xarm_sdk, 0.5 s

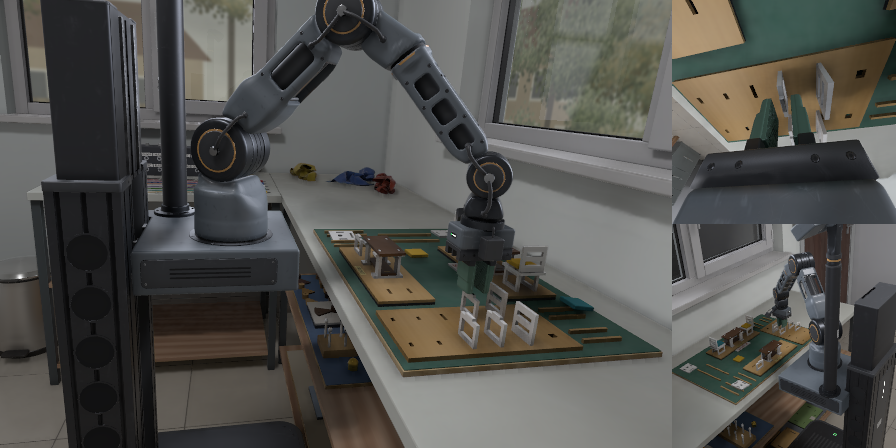R 462 -224 80, 0 1 -100, 100 0 0, 19. Base. Camera 49 -905 372, 23 94 -26, 97 -22 6
arm.set_servo_cartesian([462.2, -224.3, 80.2, 179.8, -0.3, 90.0])
arm.set_gripper_position(174)
base.move(0.0, 0.0, 0.0)

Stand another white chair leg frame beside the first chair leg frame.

arm.set_servo_cartesian([462.1, -224.0, 49.0, 180.0, 0.1, 90.0])
arm.set_gripper_position(2)
base.move(0.1, 0.0, 0.0)
